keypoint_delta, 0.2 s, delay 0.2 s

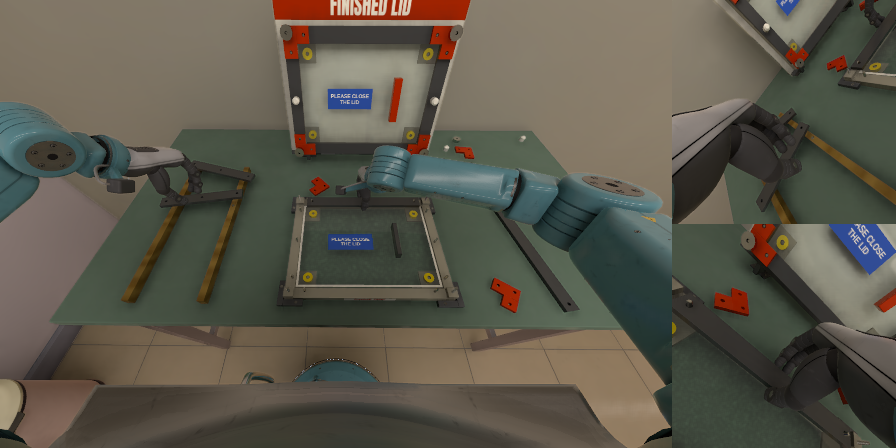R 75 469 410, -2 100 -1, -1 1 100, 31, tips 15 23 125, 23 69 125, 6 69 125. L -322 361 335, 0 100 0, -30 0 -95, 19, tips 15 -30 124, 24 -63 125, 7 -63 125. Base. Head 0 55. Camera 500, 0 82 57, 100 0 0

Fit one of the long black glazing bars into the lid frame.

R501493499500499496500499505t500497500i500501500m500500500 L497504506499499492501499507t500505500i500494500m500494500 E501500
